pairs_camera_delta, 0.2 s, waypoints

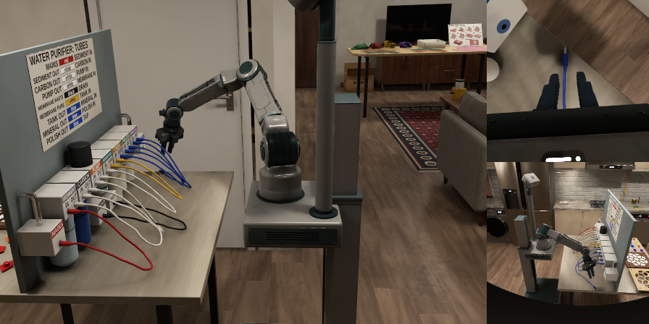R -333 -47 2135, -25 75 62, 76 -24 60, 24. Base. Camera 768, -4 -94 -33

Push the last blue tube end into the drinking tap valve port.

position x=-13 y=+39 z=+18 rotation rx=+0.3 ry=+3.6 rz=+1.8 | base forward=+0 left=+0 turn_left=+0.0
